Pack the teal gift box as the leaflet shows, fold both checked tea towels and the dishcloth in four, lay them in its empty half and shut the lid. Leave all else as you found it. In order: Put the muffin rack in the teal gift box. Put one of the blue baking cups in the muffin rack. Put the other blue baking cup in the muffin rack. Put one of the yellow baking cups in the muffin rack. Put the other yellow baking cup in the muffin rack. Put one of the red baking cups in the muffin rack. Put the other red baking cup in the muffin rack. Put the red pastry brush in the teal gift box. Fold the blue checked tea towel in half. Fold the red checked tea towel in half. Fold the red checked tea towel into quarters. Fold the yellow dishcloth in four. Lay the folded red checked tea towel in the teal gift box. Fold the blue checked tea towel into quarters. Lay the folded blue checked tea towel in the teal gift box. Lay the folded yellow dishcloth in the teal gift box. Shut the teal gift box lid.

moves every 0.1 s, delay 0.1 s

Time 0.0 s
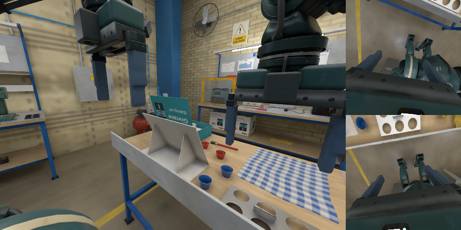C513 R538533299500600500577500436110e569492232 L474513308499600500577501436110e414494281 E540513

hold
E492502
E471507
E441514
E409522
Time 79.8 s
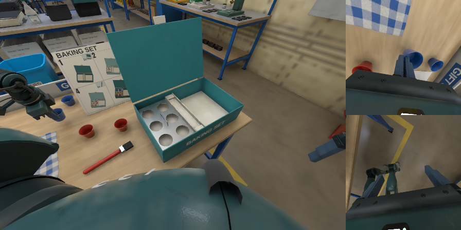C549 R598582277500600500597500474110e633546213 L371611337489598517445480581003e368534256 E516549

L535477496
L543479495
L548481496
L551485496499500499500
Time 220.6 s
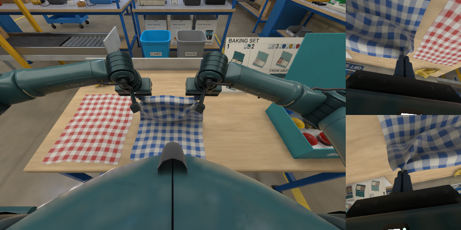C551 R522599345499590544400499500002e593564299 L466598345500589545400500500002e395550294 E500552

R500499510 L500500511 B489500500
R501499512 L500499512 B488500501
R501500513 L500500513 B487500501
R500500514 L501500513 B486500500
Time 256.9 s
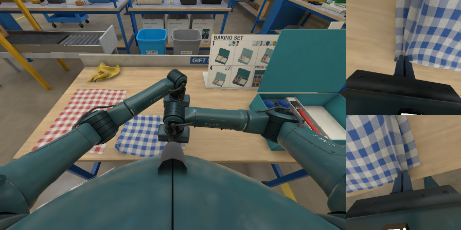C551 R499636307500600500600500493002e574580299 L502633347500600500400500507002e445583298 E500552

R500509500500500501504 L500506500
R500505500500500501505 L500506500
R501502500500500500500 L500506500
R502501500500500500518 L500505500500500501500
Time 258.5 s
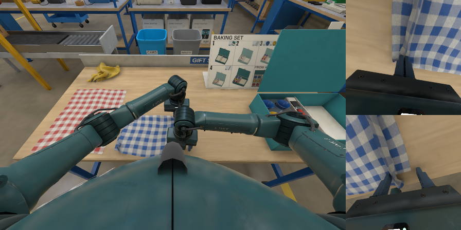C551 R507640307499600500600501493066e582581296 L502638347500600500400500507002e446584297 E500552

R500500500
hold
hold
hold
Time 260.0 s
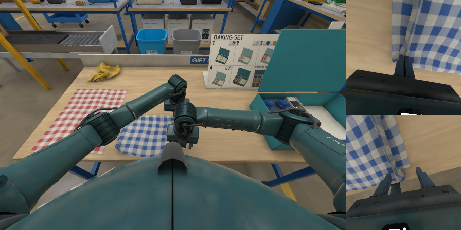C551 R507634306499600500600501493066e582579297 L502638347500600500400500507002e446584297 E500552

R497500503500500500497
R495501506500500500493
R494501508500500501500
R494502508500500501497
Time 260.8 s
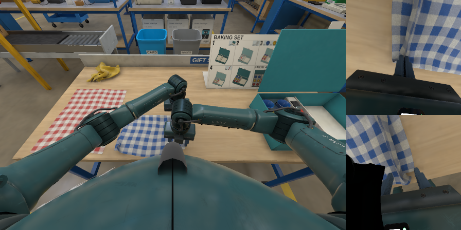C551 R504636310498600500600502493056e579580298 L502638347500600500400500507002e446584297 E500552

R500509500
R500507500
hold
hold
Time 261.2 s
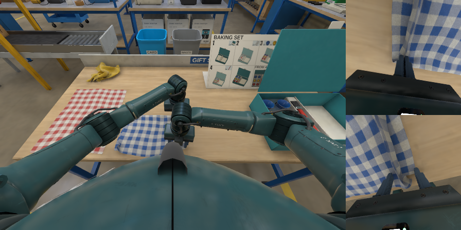C551 R504639310498600500600502493056e579581298 L502638347500600500400500507002e446584297 E500552

hold
R500501500
R500502500
R500503500
R500504500
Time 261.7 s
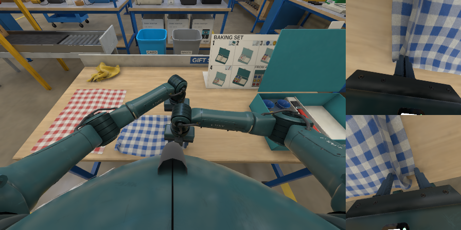C551 R504639310498600500600502493056e579581297 L502638347500600500400500507002e446584297 E500552

R500504500
R500503500
R499503500500500500493
R498504500
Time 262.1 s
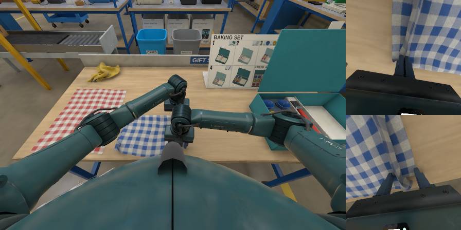C551 R503641310498600500600502493056e578582297 L502638347500600500400500507002e446584297 E500552

R497504500500500501490
R497504500
R497504500500500500496
R497503500
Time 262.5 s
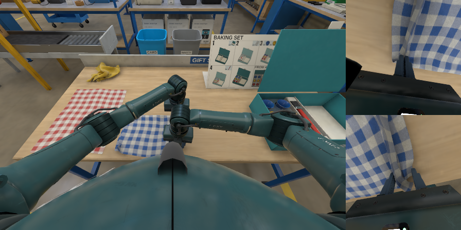C551 R502641311498600501600502493039e577582298 L502638347500600500400500507002e446584297 E500552

R497503500499500501493
R496503500
R496503499500500500495
R496503499
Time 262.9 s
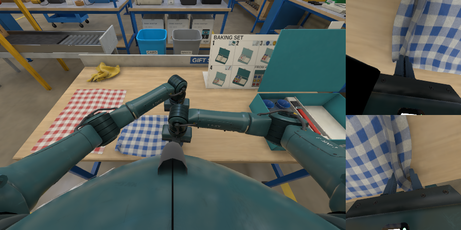C551 R501641311498600500600502493027e576582298 L502638347500600500400500507002e446584297 E500552

R497503500500500500494
R497504500
R497504500500500500494
R497503500
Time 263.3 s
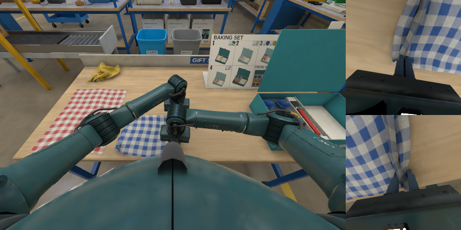C551 R499641311498600501600502493016e574582298 L502638347500600500400500507002e446584297 E500552

R497503500499500500494
R497504500
R497504500500500500496
R497503500
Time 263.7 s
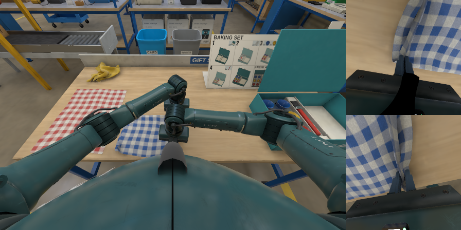C551 R498641311498600500600502493007e573582299 L502638347500600500400500507002e446584297 E500552

R497503499
hold
hold
R500504500
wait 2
R500503500
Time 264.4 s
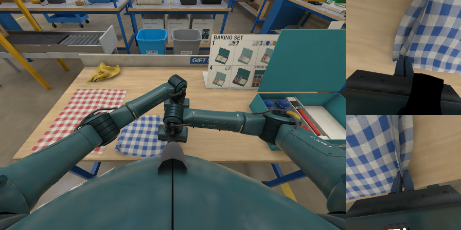C551 R497641311498600500600502493007e573582299 L502638347500600500400500507002e446584297 E500552

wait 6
R500504499
hold
hold
R500503500
hold
hold
hold
hold
R500504499
hold
hold
R500503500
hold
hold
hold
hold
R500504499
hold
hold
R500503500
hold
hold
hold
hold
R500504499
hold
hold
R500503500
hold
hold
hold
R500504499
hold
hold
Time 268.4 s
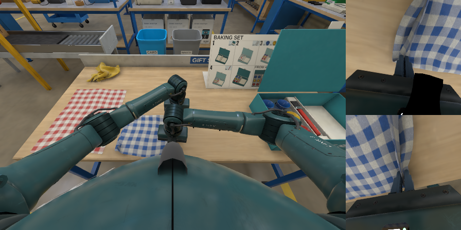C551 R497641311498600500600502493007e573582299 L502638347500600500400500507002e446584297 E500552

R500503500
hold
hold
hold
R500504499
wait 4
R500500500 L500497500
R500495500 L500494500
R500489500500500500495 L499491501
R500485500 L500488500
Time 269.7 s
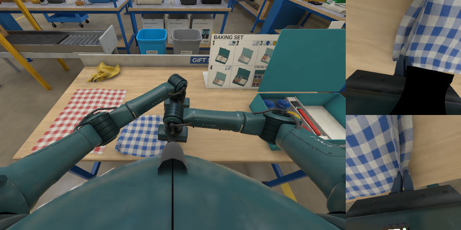C551 R497639311498600500600502493005e573581299 L502636347500600500400500507002e445584298 E500552

R500483500 L500487500
R501483499 L500487500
R500484500 L500487500
R500485500 L500488500
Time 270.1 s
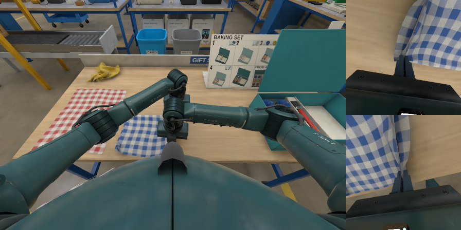C551 R497633311498600500600502493003e573579301 L502631347500600500400500507002e445582299 E500552

R500487499 L500491500
R500491500 L500494500
R500496500 L500497501
L500499501
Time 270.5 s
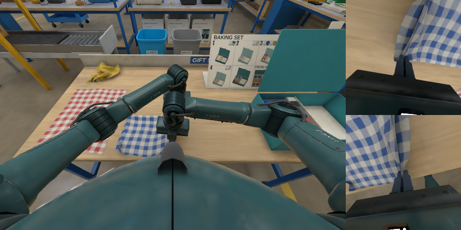C551 R497627311498600500600502493003e573577302 L502627347500600500400500507002e444581300 E500552

hold
L501500500
R500499500 L501499500
R502493500 L502493501
R504485501500499500500 L503485502
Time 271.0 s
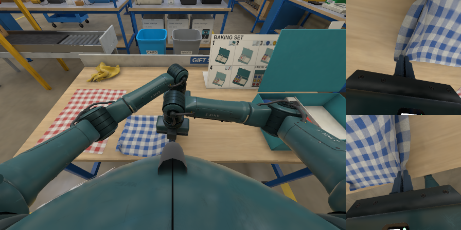C551 R497627311498600500600502493003e573576302 L502627347500600500400500507002e444581300 E500552

R507477503 L506476503500499500500
R510471504500498500500 L508471504
R511469504 L509470504500499500500e507480509
R512469505 L509470505500498500500
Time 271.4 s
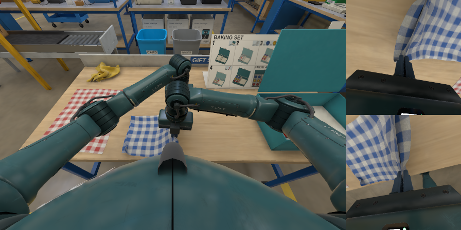C551 R500618312497600500600503495003e576572303 L504617348500600500400500506002e447576302 E500552

R512471506500498499500e510475506 L510471505
R513472506e511473506 L511471506500499500500e510474509
R514471507499498500500e514470504 L513471507500498500500e510469509
R516472507499498500500e516472501 L514472508e513469507
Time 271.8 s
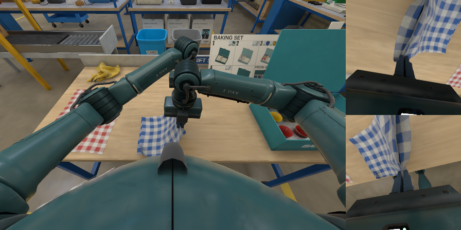C551 R506605314498600500600502497003e580562306 L509604350499600500400499504002e451566306 E500552

R517473508500498500500 L516473508500498500500e517471503
R518474508500498500500e515478497 L516473508e519469502
R517473509500498500500e515473497 L515472509500498500500e521469499
R516472509500498500500e511477497 L514472509e523472496
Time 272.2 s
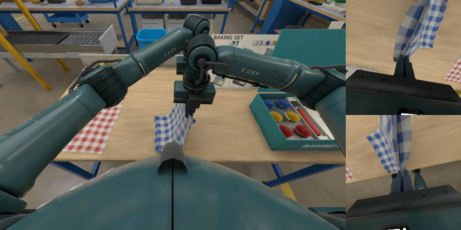C551 R514591319498600500600502500003e589548305 L516590355499600499400499501002e460549308 E500552

R514472507e509479497 L512472507501498499500e519471497
R512471506500499500500 L510471506
R510470506500498499500 L508469506500499500500
R508471505e505469496 L508472505
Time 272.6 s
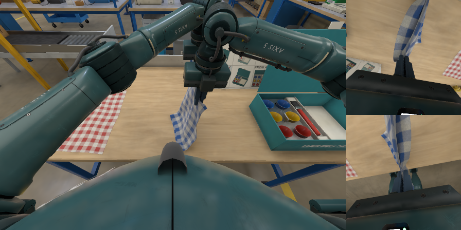C551 R519580322497600500600503502003e592542304 L520580358500600500400500498002e467540307 E500552

R506477504e505468495 L506478503500499500500e522472487
R504483503e503482496 L503484501501499500500e509475491
R501491502500499500500e501493499 L499490502e501485495
L499496501e499495498
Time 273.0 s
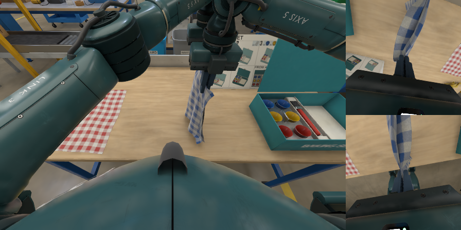C551 R522570324498600500600502503003e593531303 L522569359499600500400499497002e476528302 E500552

R500500500 Le499499499
hold
hold
hold
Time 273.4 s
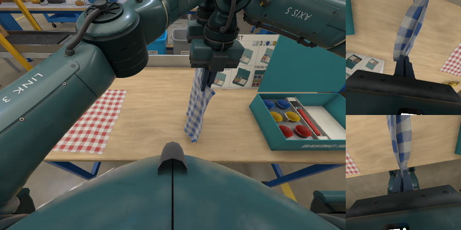C551 R522569324498600500600502504003e593531303 L522569359499600500400499497002e476526301 E500552

hold
hold
hold
hold
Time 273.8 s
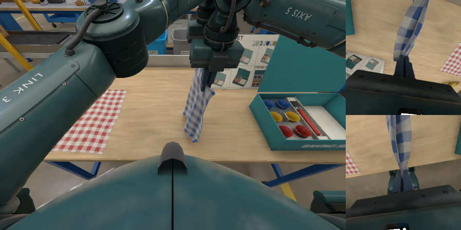C551 R522569324498600500600502504003e593531303 L522569359499600500400499497002e476526301 E500552

hold
hold
hold
hold
